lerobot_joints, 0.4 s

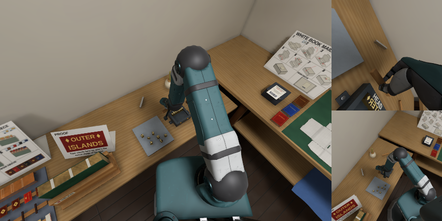R joints -16 54 116 -29 -30, 555 138 89, 18 -27 -95, 77 64 -4, 3, tips 15 34 125, 15 60 126, 7 44 65. Torso joints 785. Base. Head -2 58. Camera 9 171 923, 53 -2 -85, -3 -100 0
{"j1.pos": -16.0, "j2.pos": 54.1, "j3.pos": 115.8, "j4.pos": -28.7, "j5.pos": -30.3, "grip.pos": 4, "thumb_x.pos": 15.3, "thumb_y.pos": 33.7, "thumb_z.pos": 124.9, "index_x.pos": 15.5, "index_y.pos": 60.1, "index_z.pos": 125.8, "middle_x.pos": 6.8, "middle_y.pos": 44.2, "middle_z.pos": 65.1, "t1.pos": 785.2, "forward.pos": 0.0, "left.pos": 0.0, "turn_left.pos": 0.0, "pan.pos": -1.9, "tilt.pos": 57.9}

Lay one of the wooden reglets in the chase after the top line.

{"j1.pos": -8.0, "j2.pos": 53.2, "j3.pos": 123.7, "j4.pos": -34.7, "j5.pos": -31.0, "grip.pos": 0, "thumb_x.pos": 16.2, "thumb_y.pos": 41.8, "thumb_z.pos": 122.9, "index_x.pos": 16.8, "index_y.pos": 52.7, "index_z.pos": 123.3, "middle_x.pos": 6.7, "middle_y.pos": 44.2, "middle_z.pos": 64.9, "t1.pos": 785.2, "forward.pos": 0.0, "left.pos": 0.0, "turn_left.pos": 0.0, "pan.pos": -1.9, "tilt.pos": 57.9}
